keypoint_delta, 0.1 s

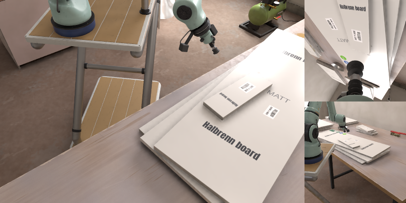R 231 545 756, 60 79 -13, -57 53 63, 40. Camera 786, 0 73 68, 100 0 0

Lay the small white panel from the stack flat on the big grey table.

R505533498524465496535479493
